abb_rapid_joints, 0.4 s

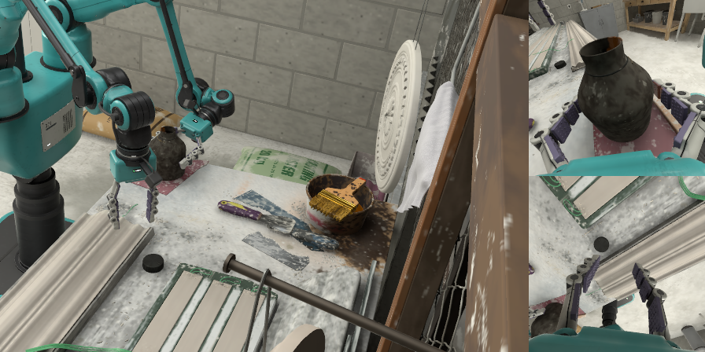R joints 28 43 116 0 90 -162, 595 -474 162, 0 0 -100, -71 -70 0, 64. L joints -3 65 159 69 106 84, 487 -78 57, -33 -88 -34, -94 35 0, 116. Torso joints 158. Camera 1082 -1419 994, -18 81 -55, 95 30 12
T_ROB_R: MoveAbsJ [27.7,42.9,116.1,0.1,89.9,-162.3], vmax, fine, tool0;
T_ROB_R: g_MoveTo 63.8;
T_ROB_L: MoveAbsJ [-3.3,65.3,159.0,69.1,106.1,83.6], vmax, fine, tool0;
T_ROB_L: g_MoveTo 116.0;
Set_torso [157.9];

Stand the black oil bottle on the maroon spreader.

T_ROB_L: MoveAbsJ [-2.3,63.9,158.7,69.0,106.1,83.6], vmax, fine, tool0;
